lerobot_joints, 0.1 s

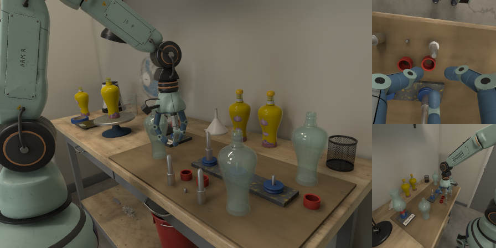R joints 14 0 123 2 50 -83, 339 -84 155, 0 0 -100, 39 92 0, 35, tips 0 -25 147, 22 13 147, -22 13 146. Torso joints 288. Base. Camera -73 -681 419, 59 75 -29, 77 -63 -7
{"j1.pos": 14.2, "j2.pos": 0.2, "j3.pos": 123.4, "j4.pos": 2.5, "j5.pos": 49.7, "j6.pos": -82.8, "grip.pos": 24, "thumb_x.pos": 0.0, "thumb_y.pos": -25.3, "thumb_z.pos": 146.5, "index_x.pos": 22.0, "index_y.pos": 12.6, "index_z.pos": 146.6, "middle_x.pos": -22.0, "middle_y.pos": 12.8, "middle_z.pos": 146.2, "t1.pos": 287.9, "forward.pos": 0.0, "left.pos": 0.0, "turn_left.pos": 0.0}

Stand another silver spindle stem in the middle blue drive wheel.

{"j1.pos": 15.1, "j2.pos": -1.5, "j3.pos": 127.8, "j4.pos": 2.6, "j5.pos": 47.4, "j6.pos": -83.8, "grip.pos": 24, "thumb_x.pos": 0.0, "thumb_y.pos": -25.4, "thumb_z.pos": 146.5, "index_x.pos": 22.1, "index_y.pos": 12.6, "index_z.pos": 146.6, "middle_x.pos": -22.1, "middle_y.pos": 12.7, "middle_z.pos": 146.2, "t1.pos": 287.9, "forward.pos": -0.2, "left.pos": 0.2, "turn_left.pos": 0.0}
